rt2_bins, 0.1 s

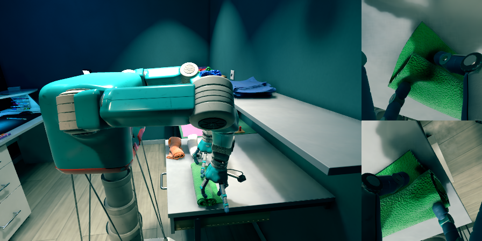R 405 -146 790, -15 -1 -99, -95 -29 15, 43, tips 0 -28 123, 96 0 108, 0 29 124, -96 0 108. L 405 69 790, -15 0 -99, 96 -25 -14, 44, tips 0 28 123, 91 0 113, 0 -29 123, -96 0 109. Base. Camera 273 -728 1298, 3 94 -33, 100 -5 -3

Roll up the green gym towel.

0 129 128 129 128 122 128 170 128 128 128 128 128 128 128 128 128 128 128 128 129 128 129 127 122 128 169 128 128 128 128 128 128 128 129 128 128 128 128 128 128 128
